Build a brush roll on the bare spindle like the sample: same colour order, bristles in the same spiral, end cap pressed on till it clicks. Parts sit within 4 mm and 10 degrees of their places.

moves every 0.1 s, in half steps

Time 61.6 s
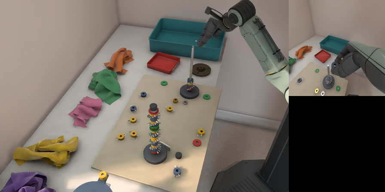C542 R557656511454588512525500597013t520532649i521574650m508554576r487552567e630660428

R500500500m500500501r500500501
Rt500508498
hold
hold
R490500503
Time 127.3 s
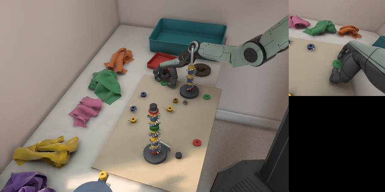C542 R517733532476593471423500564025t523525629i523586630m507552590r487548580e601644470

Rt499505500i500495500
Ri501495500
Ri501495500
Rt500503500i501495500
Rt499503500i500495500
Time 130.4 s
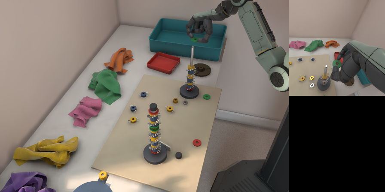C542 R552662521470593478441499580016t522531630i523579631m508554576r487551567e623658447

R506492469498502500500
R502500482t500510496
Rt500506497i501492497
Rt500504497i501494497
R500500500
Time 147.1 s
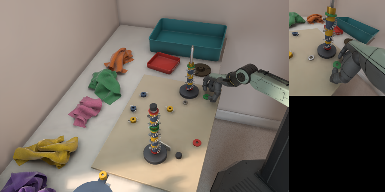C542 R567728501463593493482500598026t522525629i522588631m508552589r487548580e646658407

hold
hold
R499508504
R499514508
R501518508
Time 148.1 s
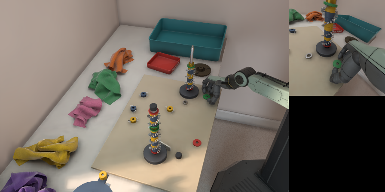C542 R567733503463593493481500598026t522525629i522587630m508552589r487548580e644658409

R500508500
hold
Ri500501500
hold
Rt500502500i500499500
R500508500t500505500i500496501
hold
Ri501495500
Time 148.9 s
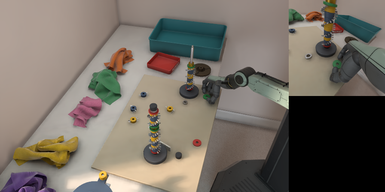C542 R567733504463593493481500598022t523528629i522585630m508552589r487548580e644658410

Rt499503500i500495500
Rt499503500
Ri500496500
Rt499503500i500496500
Rt499503500i500496500
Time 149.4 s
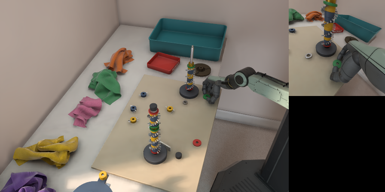C542 R567733503463593493482500598017t523530628i523579630m508552589r487548580e644658410

Rt499504501i500496501
Rt499502500i500499500
Rt500503499i501497499m500500498r500500498
Rt500505498i501496498m500500497r500500497
Rm500500496r500500497
Ri500494499m500500497r500501497
Rt499505498i501493498m500500497r500501497
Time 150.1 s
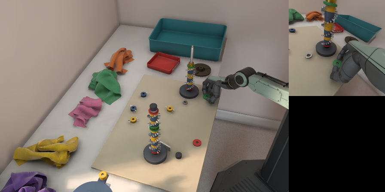C542 R567733503463593493481500598016t523531629i523579630m508553585r487548576e644658409

R500506500
R500494500t499506498i501492497m500500497r500501497
R500476500
R498450502500494500500t500507497i501491496m500500497r500501497
R497432504500486500500t500506497i501492497m500500497r500501497
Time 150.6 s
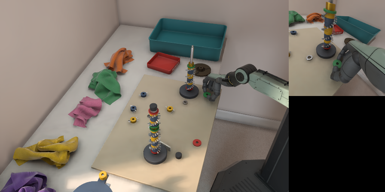C542 R567728503463593492480500598016t523531629i523579631m508553581r487550572e644658408

R496416514500482502500i501493498m500500496r500501497
R493408521500484502500t500507497i501492497r500501497
R491404523500488500500i502491496m500501498
R489404523500492500500t501509497i502489496m500501498
R491402523500490500500t501510496i502488495
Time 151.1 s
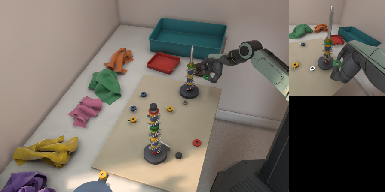C542 R565703508464593488468499595016t523531629i523579631m508553577r487552568e640659412

R493404523498486500500t501511496
R489404525498484500500
R482406526500482498500
R473408523500482500500t500511495
R467414518498486500500
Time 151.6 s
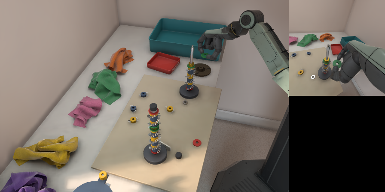C542 R561676514466593483454499589016t523531630i523579631m508554576r487552568e632660428

R466426512498492500500t500510496i502489496
R467442506500496500500i502488495
R475460503t500511495
R484476502t501510496i502489495
R492488501t501508496i502490496r500500499
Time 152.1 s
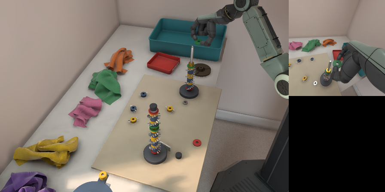C542 R554662516468593482450500587016t523531630i523579631m508554576r487552568e625659440

R496496499t500505497i501494497
hold
R500500500
hold
hold
R490500497500500502500
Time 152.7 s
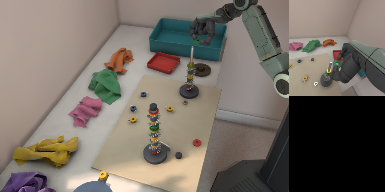C542 R553661516468593482450500587016t523531629i523580631m508554576r487551567e625659440

R483500494
R479502491498500502500
R477504491
R483506494500500502500
R489506494
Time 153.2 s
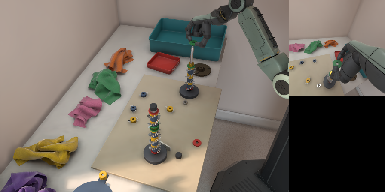C542 R548662514466592481450500587016t523531629i523580631m508554576r487551567e624659440

R494508497
R498510498
R500512498
R500514500
R500516500
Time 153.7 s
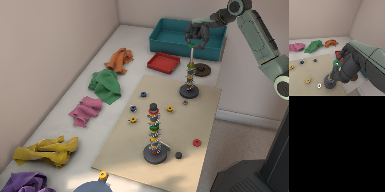C542 R547665513466592481450500587016t523531629i523580631m508554576r487551567e625659438

R500518500
R500530500
R500544500
R500560500
R500568500
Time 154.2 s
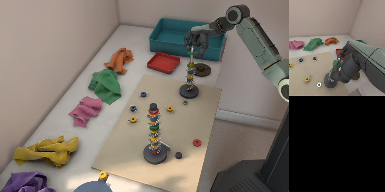C542 R547676513466592481450500587016t523531629i523580631m508554576r487551567e628660434

R500560500i501493497
R500546500t500506497i502492497
R500528500t499505497i501493497
R502516500t500505498
hold
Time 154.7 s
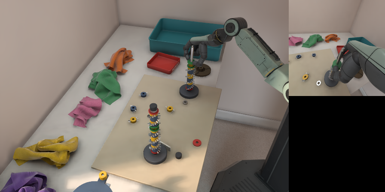C542 R547687513466592481450500587016t523531629i523579631m508554576r487551567e630660431

R500502500
hold
hold
Ri501494498
Rt500502502i500499505m500500501
Rt502492513i497514516m500499504r500499502
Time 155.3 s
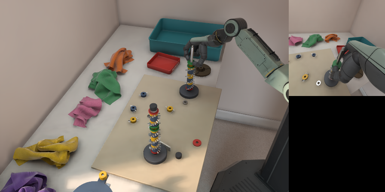C542 R547687513466592481450499587016t523531629i523579631m508554576r487551567e630660430

Rt496473520i496535519m500499507r500498506
Rt492462515i497542510m499501509r500500508
Rt497467505i500528501m500500507r500500508
Rt500481498m500500507r500499507
Ri501503499
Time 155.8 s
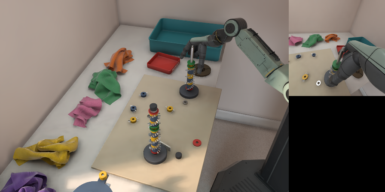C542 R547687513466592481450500587079t519491648i520624649m508553587r487550577e630660430

hold
Rr500499501
Rt500499500
hold
R508494503t500509502i499499500
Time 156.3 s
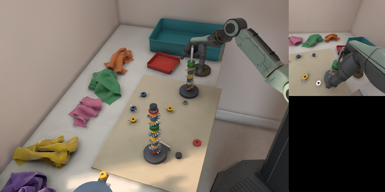C542 R547687513466592481450500587080t520487647i520619650m508553590r487548580e630660430

R523484511t500513502i499496500
R534468521500496498500t500515501i500493500
R537452525503488492500t500512500i500495499
R529436522508482485500t500510499i500497498
R509416511513480481500t500509500i500496499
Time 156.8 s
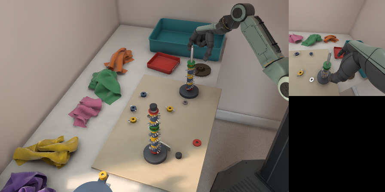C542 R555674519474595482442499582054t520508649i520609650m508553590r487548580e628660436

R486406498515478480500t500510500i500493500
R464410483515480480500t500511500i500490500
R445428471515482480500t500509500i500489500
R431456461514482482500t500502500i500490500
R419486455512484485500t500502500i500496500
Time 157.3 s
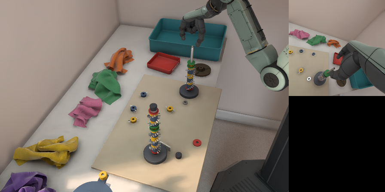C542 R543656512494600494429500570036t520519649i520595650m508553590r487548580e615656448

R414514450512486487500i500496500
R414534450511486489500t500503500i500496500m500500499r500500499
R417548453511486493500t500499500i500499500m500499500r500501500
R423558456509486495500t500501500i500497500r500501500
R427566460509488495500i500500499m500500501r500500501
